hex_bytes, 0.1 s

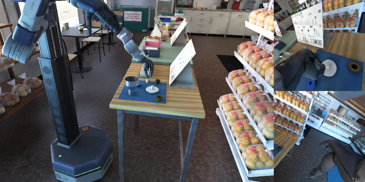R -122 138 721, 23 96 14, 95 -19 -26, 96, tips 15 -12 123, 21 106 124, 4 106 125, -13 107 122, -28 104 102. L 96 515 1165, 15 97 -17, -75 0 -66, 8, tips 15 -28 124, 16 -59 126, 7 -44 64, -10 -42 57, -22 -41 52. Base. Camera 1460, 1 48 88, 100 -2 0

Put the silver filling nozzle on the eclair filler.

80080080080080080000080080080080080080080080080080080080080080080074F76875B7FA80481AFFF800800800800800800800800800800800800800800800800800800
